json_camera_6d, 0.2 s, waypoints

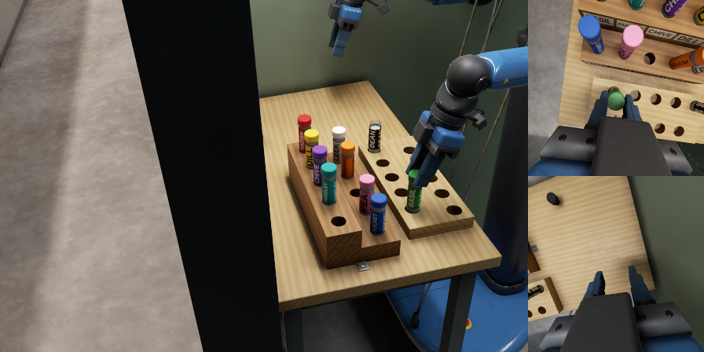R 194 -346 1542, -22 80 56, -8 -59 80, 44. L 311 -2 1160, -27 81 51, -20 -57 80, 29. Base. Camera 832, -8 -80 -60
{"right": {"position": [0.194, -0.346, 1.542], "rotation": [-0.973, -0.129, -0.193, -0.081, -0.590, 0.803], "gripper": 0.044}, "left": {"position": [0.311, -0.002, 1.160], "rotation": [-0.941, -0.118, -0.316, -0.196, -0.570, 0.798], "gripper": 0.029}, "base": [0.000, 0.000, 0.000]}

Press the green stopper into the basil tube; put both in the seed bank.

{"right": {"position": [0.193, -0.346, 1.541], "rotation": [-0.973, -0.129, -0.193, -0.081, -0.591, 0.803], "gripper": 0.044}, "left": {"position": [0.307, -0.023, 1.143], "rotation": [-0.944, -0.110, -0.311, -0.196, -0.573, 0.796], "gripper": 0.020}, "base": [0.000, 0.000, 0.000]}
